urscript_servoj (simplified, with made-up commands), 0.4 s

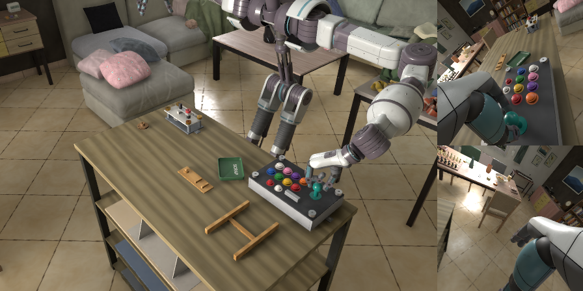R joints 116 98 -63 138 -97 99 -119, 418 -459 1313, -1 0 -100, 90 -44 -1, 119, tips 21 -14 152, 30 130 154, 6 130 155. L joints 102 92 -97 84 129 -65 -78, 526 680 1008, 2 0 -100, -54 84 -1, 15, tips 22 -33 153, 23 -84 155, 8 -54 89. Torso joints 518. Base. Camera 1390 1165 1862, -52 -61 -60, -76 65 0
right: servoj([2.0256, 1.7057, -1.0915, 2.4058, -1.7016, 1.7288, -2.0702])
right: rq_move(0)
right: set_thumb([0.021, -0.014, 0.152])
right: set_index([0.030, 0.130, 0.154])
right: set_middle([0.006, 0.130, 0.155])
left: servoj([1.7868, 1.6136, -1.6985, 1.4703, 2.2506, -1.1352, -1.3700])
left: rq_move(223)
left: set_thumb([0.022, -0.033, 0.153])
left: set_index([0.023, -0.084, 0.155])
left: set_middle([0.008, -0.054, 0.089])
set_torso([0.518])
set_base([0.000, 0.000, 0.0000])

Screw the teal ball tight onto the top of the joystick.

left: servoj([1.7762, 1.4382, -1.6752, 1.2646, 2.2314, -1.5798, -1.9312])
left: rq_move(228)
left: set_thumb([0.022, -0.034, 0.153])
left: set_index([0.023, -0.081, 0.154])
left: set_middle([0.008, -0.054, 0.090])
set_base([0.000, 0.000, -0.0001])
